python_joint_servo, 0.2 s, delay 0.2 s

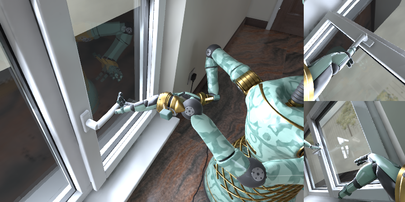R joints 139 77 -38 138 -80 91 26, 318 -260 453, 80 57 -19, 60 -70 38, 81, tips 13 -10 103, 18 89 104, 3 90 105. L joints 87 -4 125 63 35 42 27, 575 -121 704, 66 -56 50, -42 28 86, 0, tips 54 -80 67, 19 -67 88, 4 -71 93. Torso joints 164. Camera 621 328 1065, -22 -71 -67, -97 25 4
right.servo_j([2.430, 1.344, -0.670, 2.408, -1.400, 1.586, 0.449])
right.gripper.move(0.081)
right.move_thumb(0.013, -0.010, 0.103)
right.move_index(0.018, 0.089, 0.104)
right.move_middle(0.003, 0.090, 0.105)
left.servo_j([1.525, -0.078, 2.186, 1.093, 0.607, 0.736, 0.474])
left.gripper.move(0.000)
left.move_thumb(0.054, -0.080, 0.067)
left.move_index(0.019, -0.067, 0.088)
left.move_middle(0.004, -0.071, 0.093)
torso.move(0.164)

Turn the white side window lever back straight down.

right.servo_j([2.429, 1.345, -0.668, 2.405, -1.400, 1.583, 0.451])
left.servo_j([1.593, -0.114, 2.109, 0.910, 0.782, 0.597, 0.368])
left.move_thumb(0.055, -0.080, 0.067)
